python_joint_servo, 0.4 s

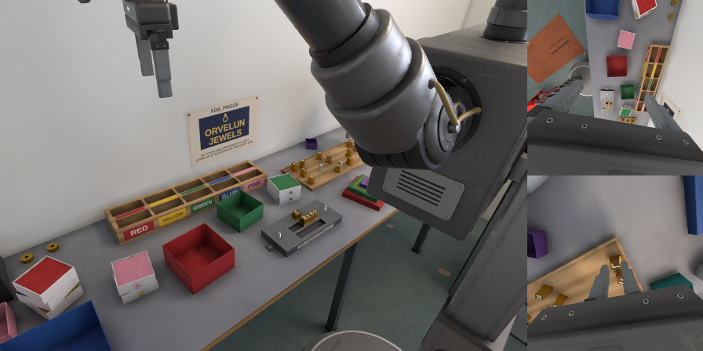R joints 78 44 -114 46 -60 15 117, 563 -554 67, 0 0 -100, -33 -94 0, 22. L joints 158 40 -144 104 -79 45 -151, 446 402 527, 0 0 -100, 96 -27 0, 110. Torso joints 844. Base. Camera -70 665 703, 57 -60 -55, -70 -71 4
right.servo_j([1.357, 0.768, -1.988, 0.802, -1.039, 0.265, 2.050])
right.gripper.move(0.022)
left.servo_j([2.750, 0.691, -2.507, 1.818, -1.378, 0.777, -2.631])
left.gripper.move(0.110)
torso.move(0.844)
base.move(0.000, 0.000, 0.000)

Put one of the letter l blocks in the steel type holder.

right.servo_j([1.324, 0.742, -1.990, 0.748, -1.018, 0.282, 2.045])
left.servo_j([2.749, 0.690, -2.508, 1.817, -1.378, 0.777, -2.632])
